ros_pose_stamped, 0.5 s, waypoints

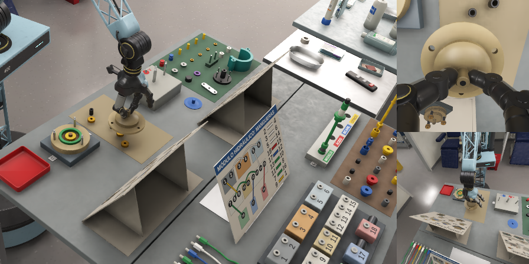R 662 -41 145, -1 -1 -100, 26 96 -1, 10, tips 0 -18 175, 30 102 173, 0 16 177, -30 95 176. Base. Camera 1144 -1217 1239, -13 73 -67, 93 33 18
pose: {position: {x: 0.6622, y: -0.0406, z: 0.1447}, orientation: {x: -0.133, y: -0.991, z: 0.004, w: 0.002}}
gripper: {position: 0.0103}
thumb: {thumb_x: 0.0000, thumb_y: -0.0179, thumb_z: 0.1745}
index: {index_x: 0.0303, index_y: 0.1020, index_z: 0.1735}
middle: {middle_x: 0.0000, middle_y: 0.0157, middle_z: 0.1767}
ring: {ring_x: -0.0303, ring_y: 0.0945, ring_z: 0.1760}
base: {forward: 0.0000, left: 0.0000, turn_left: 0.000}

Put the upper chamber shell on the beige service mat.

pose: {position: {x: 0.7310, y: 0.0178, z: 0.0807}, orientation: {x: -0.132, y: -0.991, z: 0.001, w: -0.002}}
gripper: {position: 0.0000}
thumb: {thumb_x: 0.0000, thumb_y: 0.0151, thumb_z: 0.1565}
index: {index_x: 0.0303, index_y: 0.0994, index_z: 0.1748}
middle: {middle_x: 0.0000, middle_y: -0.0323, middle_z: 0.1444}
ring: {ring_x: -0.0303, ring_y: 0.0940, ring_z: 0.1759}
base: {forward: -0.0002, left: 0.0000, turn_left: 0.000}
